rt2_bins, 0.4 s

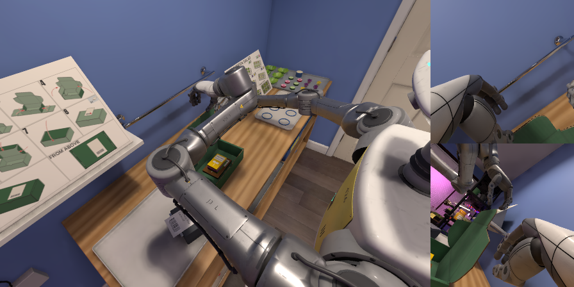R 712 -327 175, 20 76 -62, 17 59 79, 8, tips 17 38 134, 25 62 136, 6 63 136, -12 64 131. L 676 -169 322, 34 0 -94, -94 1 -34, 38, tips 14 -24 134, 24 -78 136, 6 -78 135, -11 -78 131. Base. Camera 202 338 762, 46 -55 -69, -80 -60 -5

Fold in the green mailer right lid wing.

0 128 129 129 128 128 128 235 128 128 128 128 128 128 128 128 128 128 128 128 129 130 129 128 128 128 163 128 128 128 128 128 128 128 128 128 128 128 128 128 128 128
